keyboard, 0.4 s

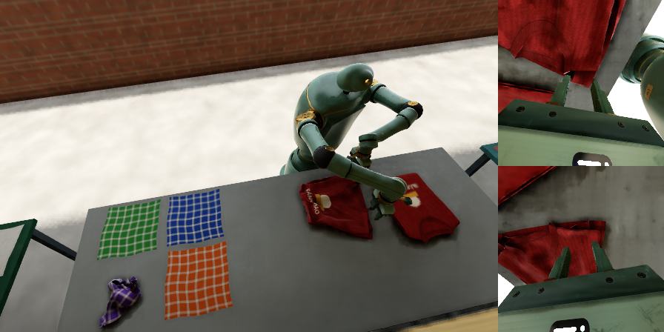R 532 1027 521, -2 100 0, 3 0 -100, 40. L 509 1025 772, 0 100 1, -23 -1 97, 40. Base. Camera 1955, -3 78 62, 100 4 0

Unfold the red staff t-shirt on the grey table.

R> a15 f67 s13 e10 L> a9 f67 w6 q5
